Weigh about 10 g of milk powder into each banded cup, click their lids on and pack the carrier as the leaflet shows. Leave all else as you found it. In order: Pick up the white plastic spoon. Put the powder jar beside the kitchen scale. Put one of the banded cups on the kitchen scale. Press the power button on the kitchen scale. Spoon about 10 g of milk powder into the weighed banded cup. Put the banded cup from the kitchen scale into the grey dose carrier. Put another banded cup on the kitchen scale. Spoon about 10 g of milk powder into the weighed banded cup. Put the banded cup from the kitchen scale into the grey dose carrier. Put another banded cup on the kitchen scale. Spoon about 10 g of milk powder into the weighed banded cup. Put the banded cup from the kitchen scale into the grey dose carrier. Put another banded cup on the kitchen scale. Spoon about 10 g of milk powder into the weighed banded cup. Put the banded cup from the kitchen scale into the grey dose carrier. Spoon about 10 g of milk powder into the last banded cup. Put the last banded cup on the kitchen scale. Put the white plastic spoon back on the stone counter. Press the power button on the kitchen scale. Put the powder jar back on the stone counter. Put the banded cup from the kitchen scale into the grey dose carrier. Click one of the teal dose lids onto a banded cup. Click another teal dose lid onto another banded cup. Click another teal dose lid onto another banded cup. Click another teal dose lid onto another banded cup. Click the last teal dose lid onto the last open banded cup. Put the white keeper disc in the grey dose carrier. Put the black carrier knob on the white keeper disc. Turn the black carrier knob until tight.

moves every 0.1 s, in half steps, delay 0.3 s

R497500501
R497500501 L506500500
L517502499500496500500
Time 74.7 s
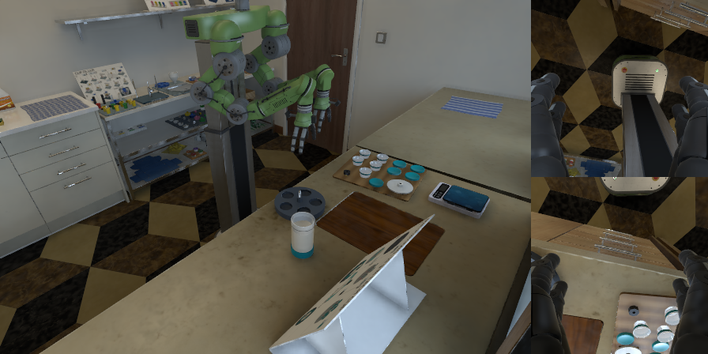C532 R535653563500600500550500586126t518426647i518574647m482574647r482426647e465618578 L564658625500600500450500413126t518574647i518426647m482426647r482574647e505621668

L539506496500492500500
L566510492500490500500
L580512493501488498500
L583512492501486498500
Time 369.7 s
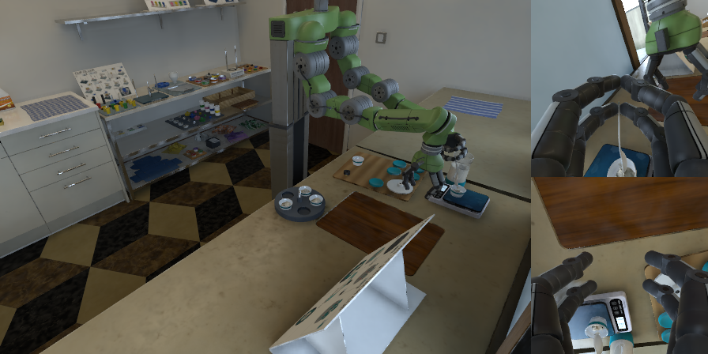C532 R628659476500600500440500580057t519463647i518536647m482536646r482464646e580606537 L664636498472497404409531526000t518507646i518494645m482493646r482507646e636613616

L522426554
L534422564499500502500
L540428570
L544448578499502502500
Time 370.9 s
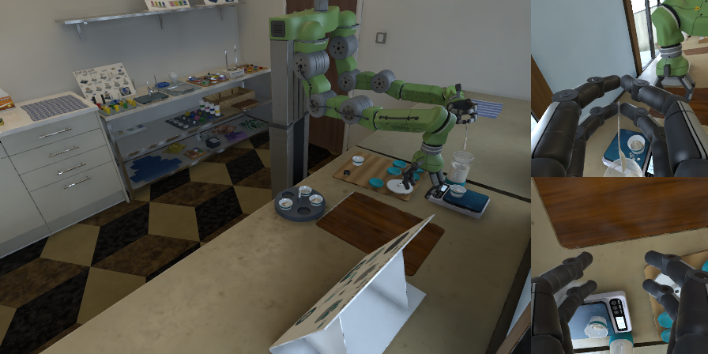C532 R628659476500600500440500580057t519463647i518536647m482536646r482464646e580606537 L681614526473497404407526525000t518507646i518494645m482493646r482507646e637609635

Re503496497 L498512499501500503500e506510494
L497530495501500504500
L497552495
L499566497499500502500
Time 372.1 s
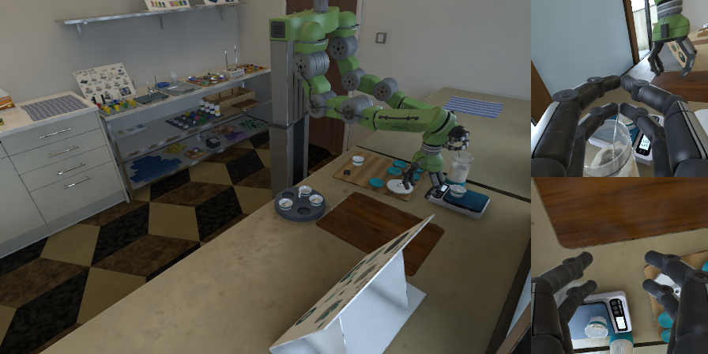C532 R628659476500600500439500580057t519463647i518536647m482536646r482464646e580606537 L680643524472497404408530526000t518507646i518494645m482493646r482507646e641619631

L475500511488500460500
L473492512490500461500
L470482513490500461500
L466480514489500463500
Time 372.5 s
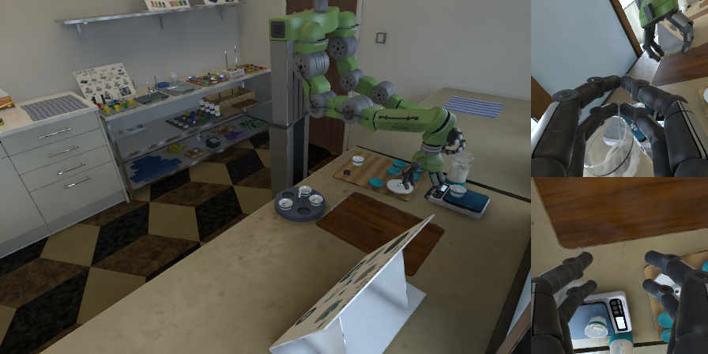C532 R628659476500600500440500580057t519463647i518536647m482536646r482464646e580606537 L676645525472498404421558521000t518507646i518494645m482493646r482507646e637624633

L463492517489502458500
L460502518487502451500
L463498517485500449500
L466486512487500451500
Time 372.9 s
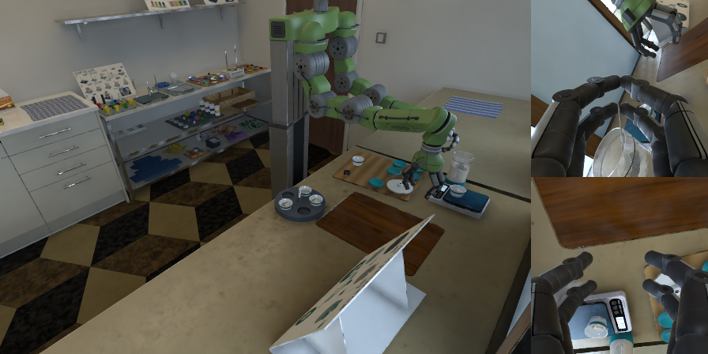C532 R628659476500600500440500580057t519463647i518536647m482536646r482464646e580606537 L668643528471499404447583515000t518507646i518494645m482493646r482507646e630628638

L461478489489502465500
L451478463494502481500
L448492441
L449512426499500502500
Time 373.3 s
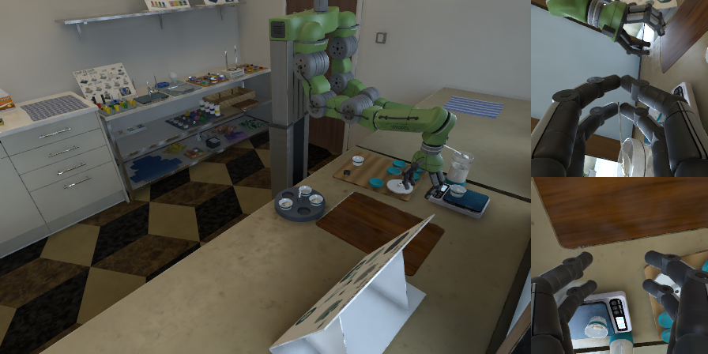C532 R628659477500600500440500580057t519463647i518536647m482536646r482464646e580606537 L661640529471499404473596507000t518507646i518494645m482493646r482507646e623632641

L453538425501500504500
L461560434502500507500
L468566445503498509500
L477556454504498514500
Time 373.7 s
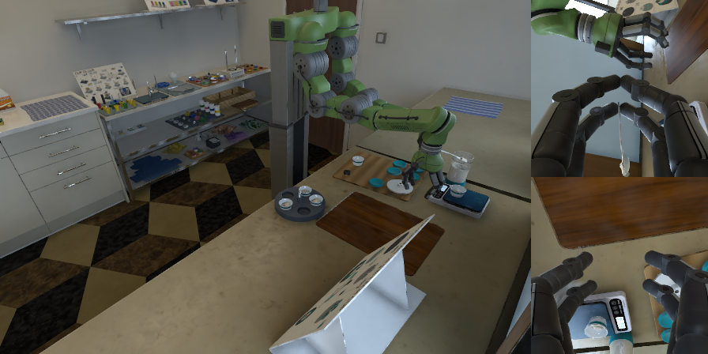C532 R628659476500600500440500580057t519463647i518536647m482536646r482464646e580606537 L650643513471499404475597507000t518507646i518494645m482493646r482507646e622631634

L494518473508500528500
L515474488513500544500
L525454496516498554500
L530450497516498554500
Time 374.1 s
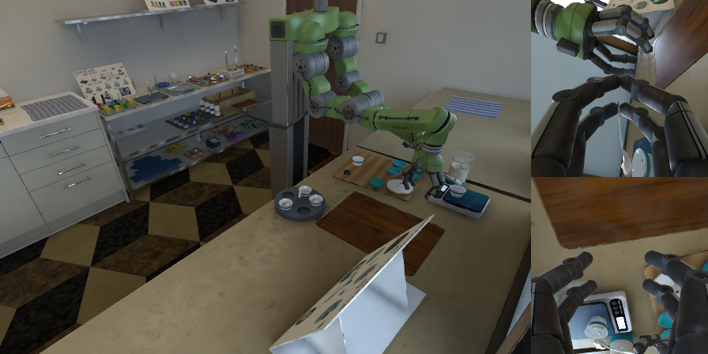C532 R628659476500600500439500580057t519463647i518536647m482536646r482464646e580606537 L646653503471498404463592510000t518507646i518494645m482493646r482507646e624629624

L537454496514500553500
L543456491514500553500
L546462488514500553500
L547466491515500551500
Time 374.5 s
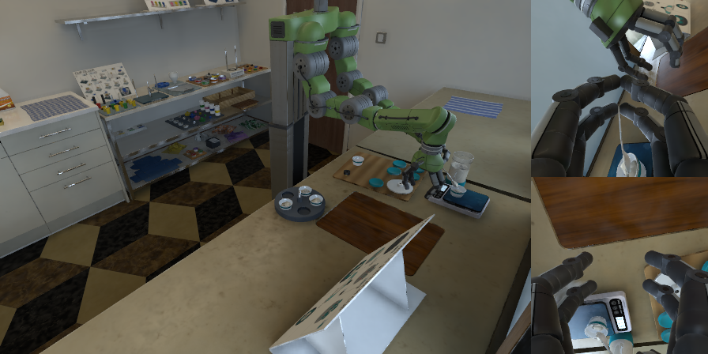C532 R628659477500600500439500580057t519463647i518536647m482536646r482464646e580606537 L653644501472498404430569519000t518507646i518494645m482493646r482507646e628621622

L540476494511500544500
L530482497509500530500
L518478508505500516500
L511466523
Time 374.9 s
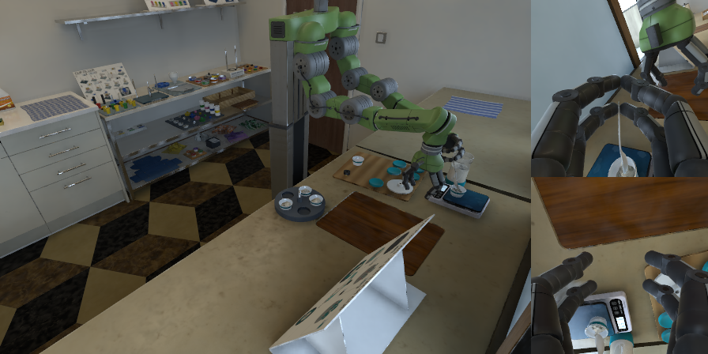C532 R628659476500600500440500580057t519463647i518536647m482536646r482464646e580606537 L663637498472497404410536525000t518507646i518494645m482493646r482507646e635612616

L511450544
L518432561499500502500
L527426572
L534432577499500502500
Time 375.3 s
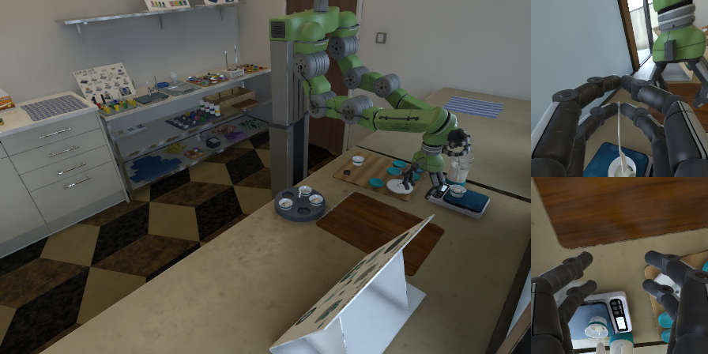C532 R628659476500600500439500580057t519463647i518536647m482536646r482464646e580606537 L666630502473498404408529525000t518507646i518494645m482493646r482507646e636609619

L544448578501500503500
L549464573
L540480556499502502500
L528492537
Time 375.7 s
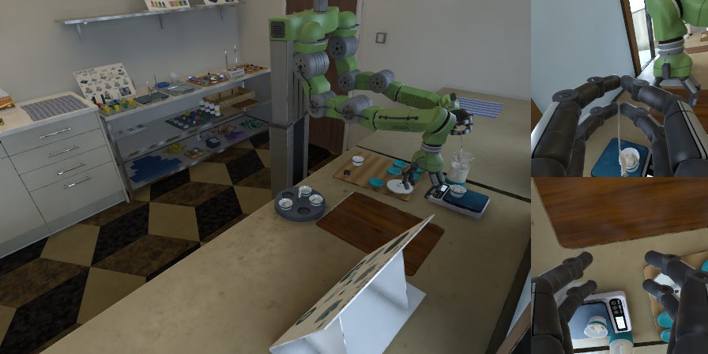C532 R628659477500600500439500580057t519463647i518536647m482536646r482464646e580606537 L676616519474498404407526525000t518507646i518494645m482493646r482507646e635606631

L515496520
hold
hold
hold
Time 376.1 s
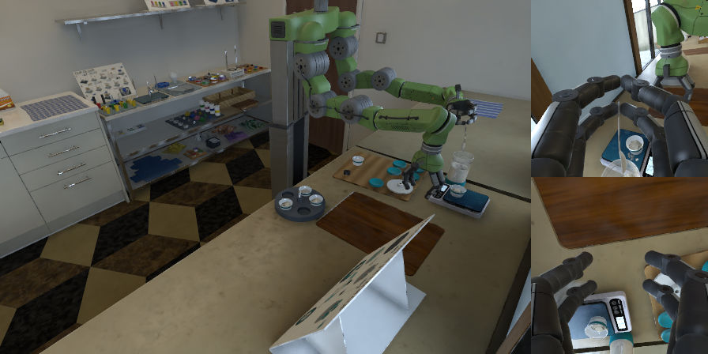C532 R628659476500600500440500580057t519463647i518536647m482536646r482464646e580606537 L681614526473497404407525525000t518507646i518494645m482493646r482507646e638606634

hold
hold
Re503496497 L502514507499500502500e504518499
L503532511
L501552511499500502500
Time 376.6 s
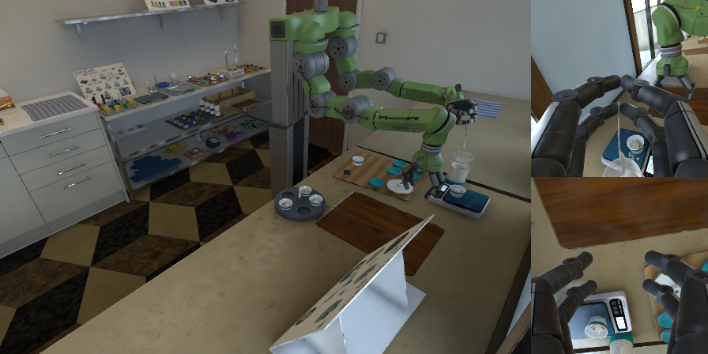C532 R628659476500600500440500580057t519463647i518536647m482536646r482464646e580606537 L681614526473497404407526525000t518507646i518494645m482493646r482507646e638606634

L499564508499500502500
L500574506501500503500
L499576504
L496572505499500497500
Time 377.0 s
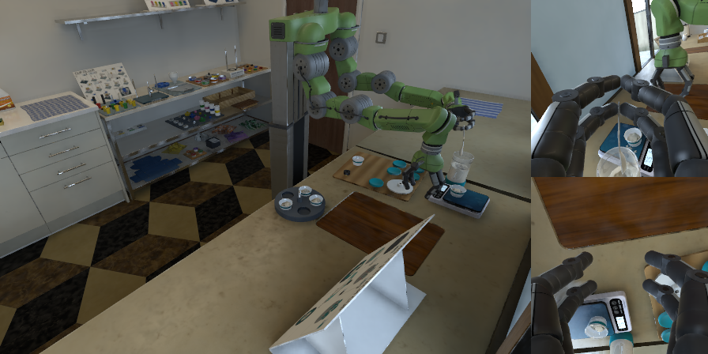C532 R628659476500600500440500580057t519463647i518536647m482536646r482464646e580605537 L682625527473497404406524526000t518507646i518494645m482493646r482507646e639611634

L496564505498500493500
L494542506494500479500
L491520508492498468500
L485510508490498461500
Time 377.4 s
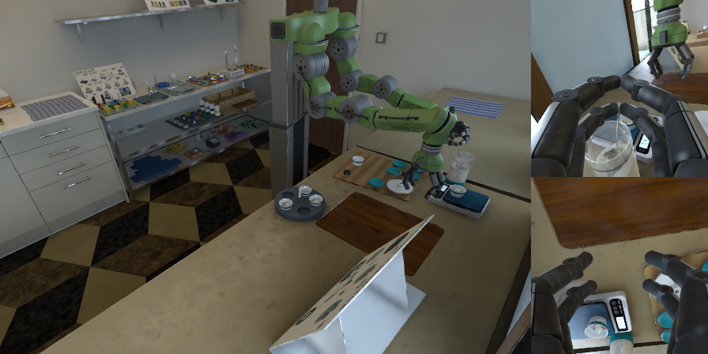C532 R628659476500600500440500580057t519463647i518536647m482536646r482464646e580606537 L681641527472497404407526526000t518507646i518494645m482493646r482507646e641617633

L478508508489500458500
L474498508489500458500
L472490508490500461500
L468484508489500463500
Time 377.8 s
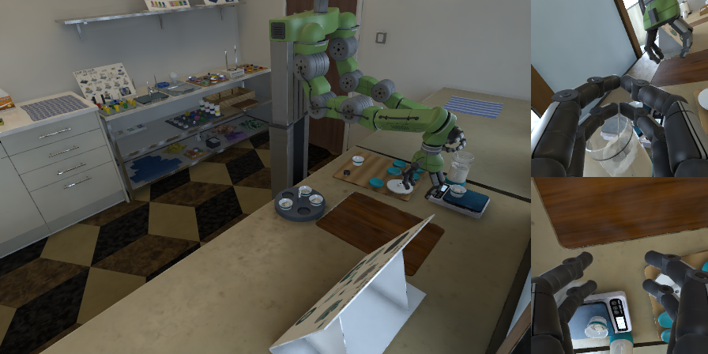C532 R628659476500600500439500580057t519463647i518536647m482536646r482464646e580606537 L679645528472497404418552522000t518507646i518494645m482493646r482507646e638621634

L465482509489500463500
L461492510487500456500
L459502509487502449500
L460496508485502449500
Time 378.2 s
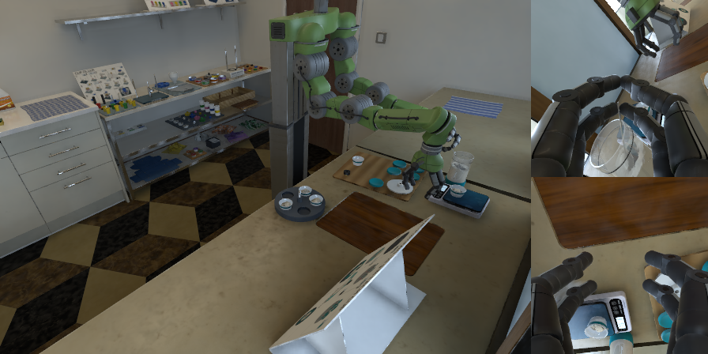C532 R628659476500600500440500580057t519463647i518536647m482536646r482464646e580605537 L672642530472498404436575517000t518507646i518494645m482493646r482507646e631625638

L463484503486500453500
L458478482490500467500
L451478456494500481500
L448494436497500495500
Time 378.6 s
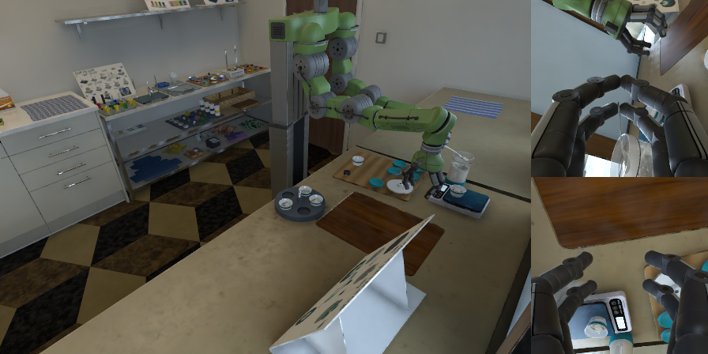C532 R628659476500600500440500580057t519463647i518536647m482536646r482464646e580605537 L664641530471499404468595508000t518507646i518494645m482493646r482507646e625629642

L447514425501500503500
L454540428503500505500
L463560435502500507500
L468566443501500509500
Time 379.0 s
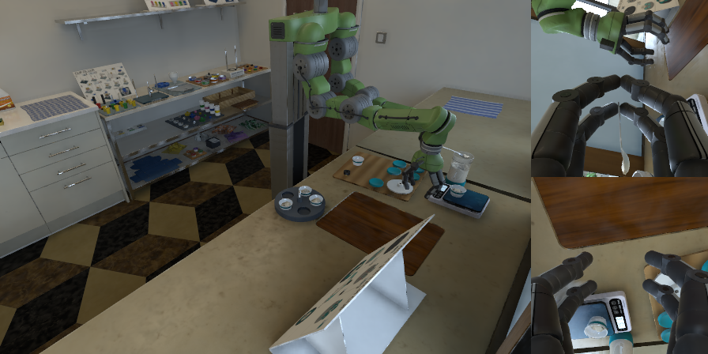C532 R628659476500600500440500580057t519463647i518536647m482536646r482464646e580605537 L651641515471499404475597506000t518507646i518494645m482493646r482507646e622629636

L475556454504500514500
L495516471509498528500
L515474488513498544500
L524452497514500553500
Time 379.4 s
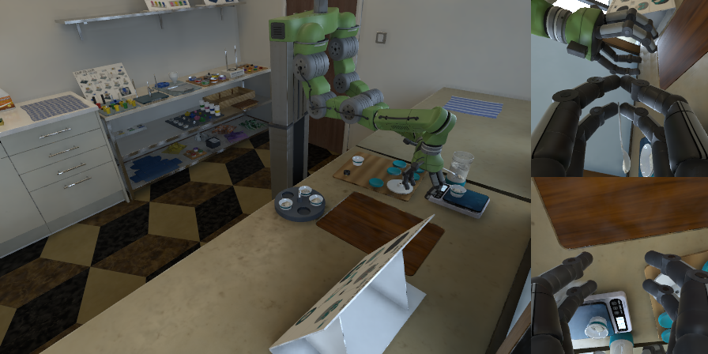C532 R628659476500600500439500580057t519463647i518536647m482536646r482464646e580606537 L646653504470498405469595508000t518507646i518494645m482493646r482507646e623629625

L530452497516500554500
L538452494516500554500
L543456491514500553500
L546462490514500553500
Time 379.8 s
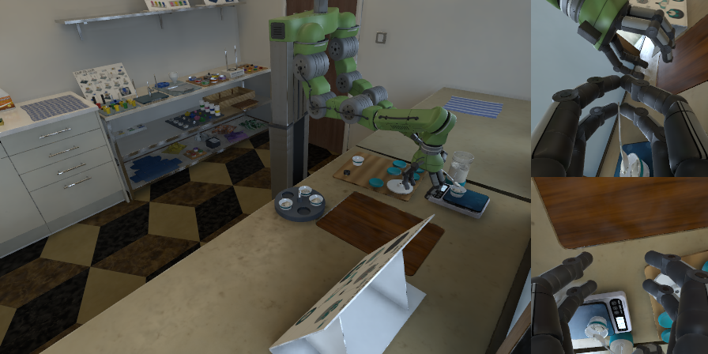C532 R628659477500600500439500580057t519463647i518536647m482536646r482464646e580606537 L650646501472498404437576517000t518507646i518494645m482493646r482507646e626622622

L547468491515500551500
L542474493511500544500
L530480497508500532500
L520478511505498516500
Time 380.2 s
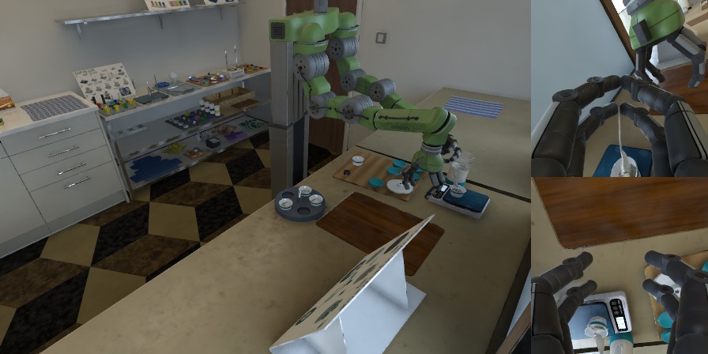C532 R628659476500600500440500580057t519463647i518536647m482536646r482464646e580606537 L661638498472497404413543524000t518507646i518494645m482493646r482507646e634612617

L513466523
L515446539500500500500
L520426553499500502500
L532422563
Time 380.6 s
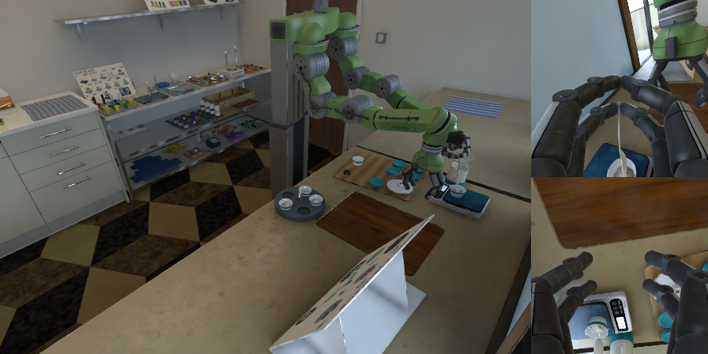C532 R628659476500600500439500580057t519463647i518536647m482536646r482464646e580606537 L666633499473497404407529525000t518507646i518494645m482493646r482507646e636609617

L540430570499502502500
L546450578499502502500
L545470580499502502500
L533486566499502502500
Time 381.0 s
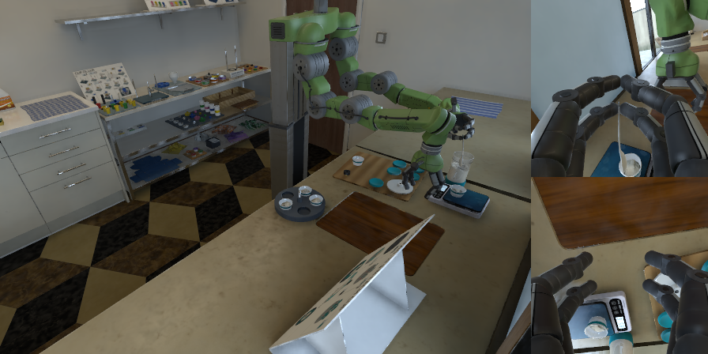C532 R628659477500600500440500580057t519463647i518536647m482536646r482464646e580605537 L674616514473497404407527525000t518507646i518494645m482493646r482507646e636607627

L521496545
L507498523
L501500509500500500500
hold
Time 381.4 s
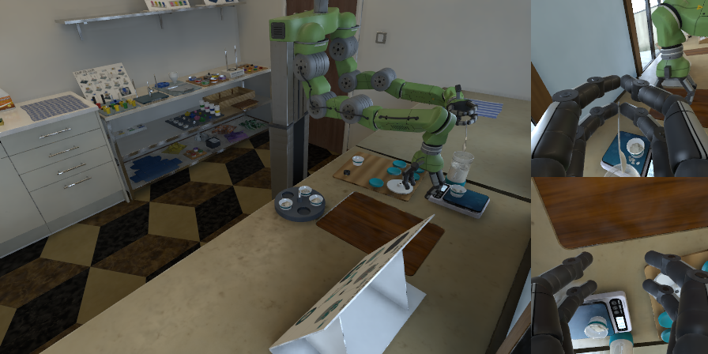C532 R628659477500600500440500580057t519463647i518536647m482536646r482464646e580605537 L681614525473497404407526525000t518507646i518494645m482493646r482507646e638606634

hold
hold
hold
hold
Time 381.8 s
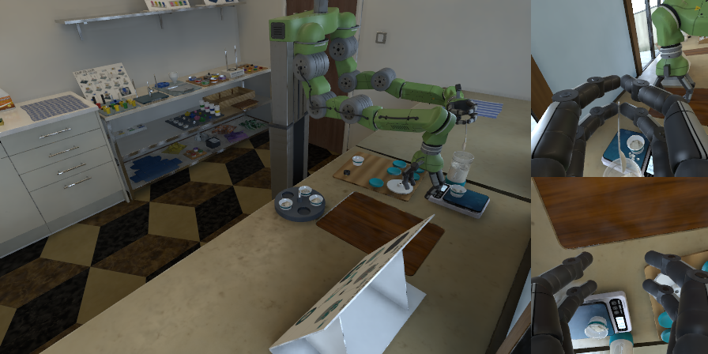C532 R628659476500600500440500580057t519463647i518536647m482536646r482464646e580606537 L681614526473497404407526525000t518507646i518494645m482493646r482507646e638606634

L494512504501500503500
L492528506
L494542504501500504500
L497550503501500504500
L499554502502500507500
L503554503502500507500
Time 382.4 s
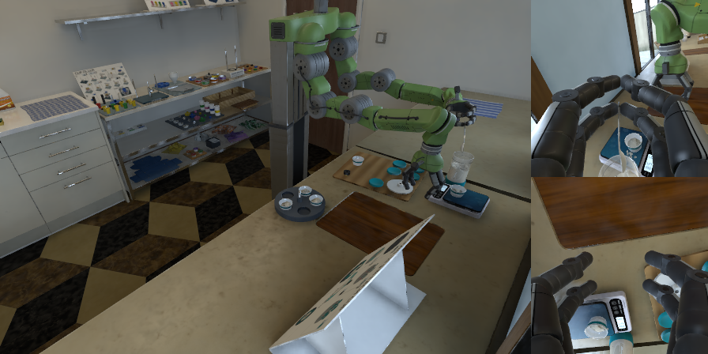C532 R628659476500600500439500580057t519463647i518536647m482536646r482464646e580606537 L680618526473497404406524526000t518507646i518494645m482493646r482507646e637609634

L503554503
L503554503501500504500
L505552504503500505500
L510546508503498505500
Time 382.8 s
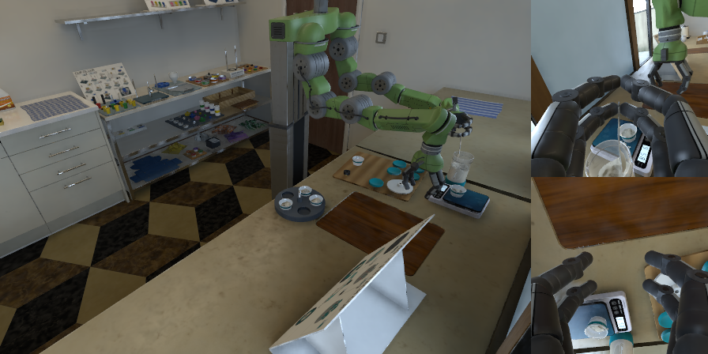C532 R628659476500600500440500580057t519463647i518536647m482536646r482464646e580606537 L681631526473497404405519526000t518507646i518494645m482493646r482507646e639612633

L525528515
L539510517
L546500501500500500500
L539498479
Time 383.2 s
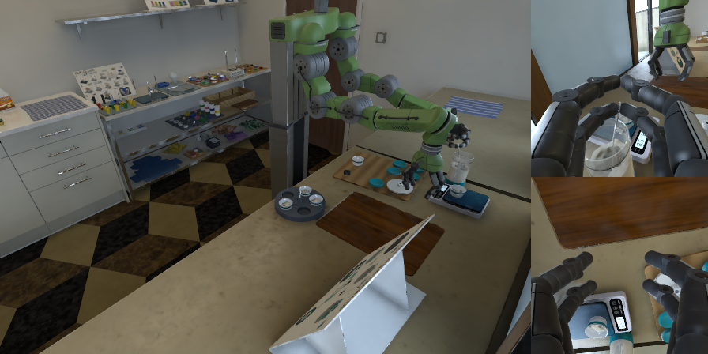C532 R628659476500600500440500580057t519463647i518536647m482536646r482464646e580606537 L683642526473497404405516526000t518507646i518494645m482493646r482507646e643615631

L513496466
L484498467
L460500482
L448498506501500498500
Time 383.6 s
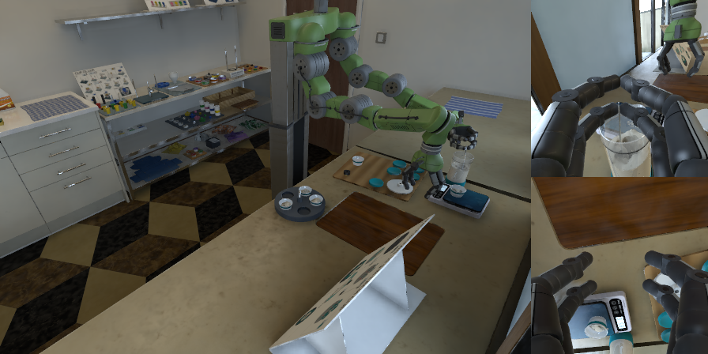C532 R628659477500600500440500580057t519463647i518536647m482536646r482464646e580606537 L692642524473496404405516526000t518507646i518494645m482493646r482507646e652611626

L451500528497500489500
L463500540493500477500
L479504531491500470500
L489508513490500467500
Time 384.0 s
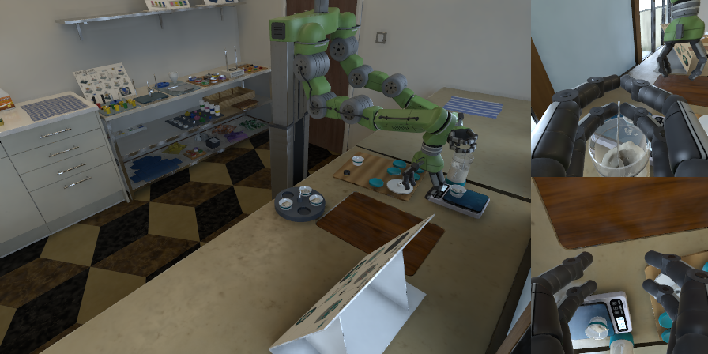C532 R628659476500600500439500580057t519463647i518536647m482536646r482464646e580606537 L682642522473498404405519526000t518507646i518494645m482493646r482507646e644614629

L490510505487502462500
L483512507489502458500
L476508509489500458500
L473502510489500458500
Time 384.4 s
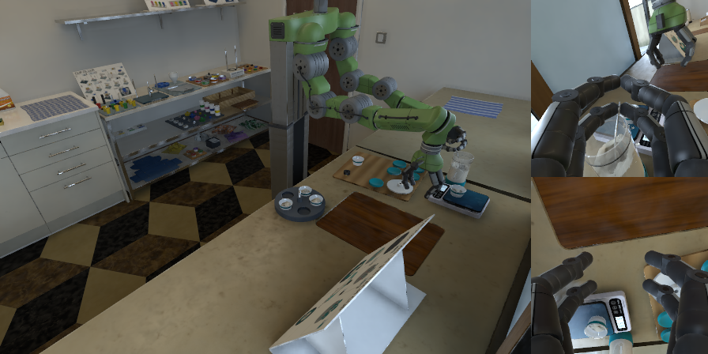C532 R628659477500600500440500580057t519463647i518536647m482536646r482464646e580605537 L680644526473498404412540524000t518507646i518494645m482493646r482507646e640619632

L471490511488500460500
L468480513489500463500
L465488511489500458500
L460496512486502453500
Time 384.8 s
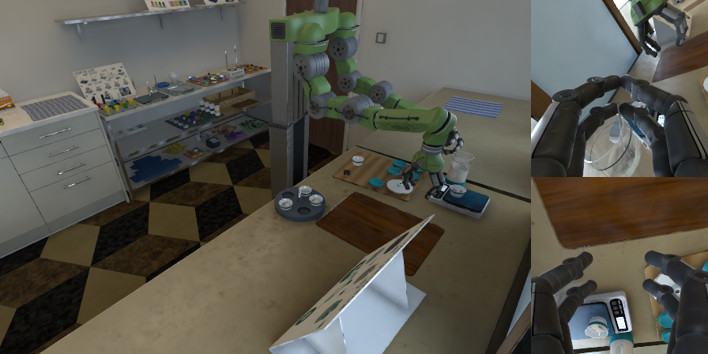C532 R628659476500600500439500580057t519463647i518536647m482536646r482464646e580605537 L675645527472498404429568519000t518507646i518494645m482493646r482507646e634623636

L460492512487502451500
L461482508488500454500
L457476490491500465500
L452474467492502478500
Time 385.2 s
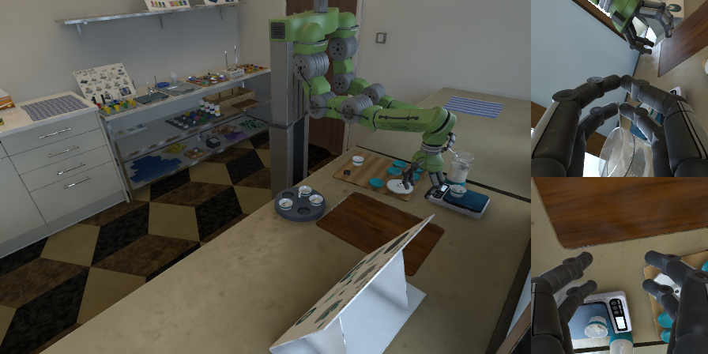C532 R628659476500600500440500580057t519463647i518536647m482536646r482464646e580605537 L667643530471499404455589512000t518507646i518494645m482493646r482507646e627628640

L448488442
L447508425499500502500
L454538423
L461558432502500507500
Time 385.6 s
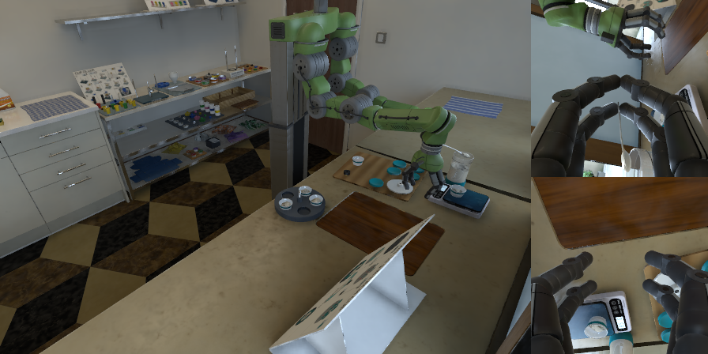C532 R628659477500600500440500580057t519463647i518536647m482536646r482464646e580605537 L658639525471499404477597506000t518507646i518494645m482493646r482507646e622628639

L466568442502500507500
L473562453503498509500
L489528471506498519500
L506492489509498530500
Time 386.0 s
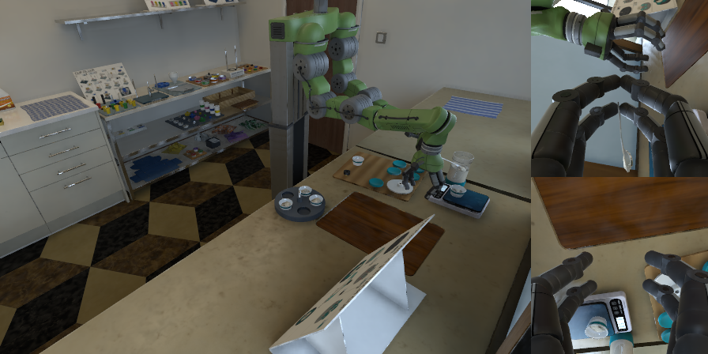C532 R628659476500600500440500580057t519463647i518536647m482536646r482464646e580606537 L647650507470499405473596507000t518507646i518494645m482493646r482507646e623629628

L513472498509500535500
L517466499509500535500
L520464498509500535500
L520468498509500535500
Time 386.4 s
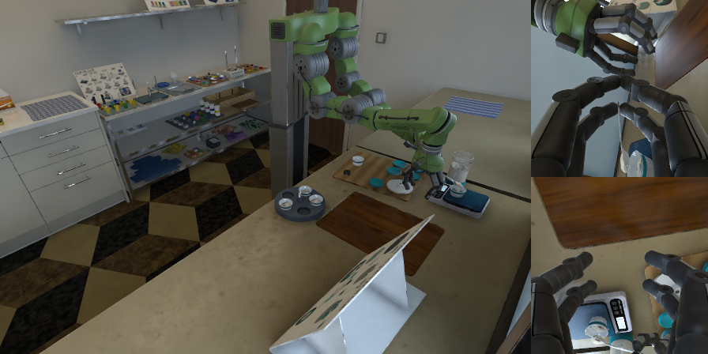C532 R628659476500600500439500580057t519463647i518536647m482536646r482464646e580606537 L647652502471498404458590511000t518507646i518494645m482493646r482507646e625626623

L518472497508500532500
L515478499506500525500
L510484501504500514500
hold
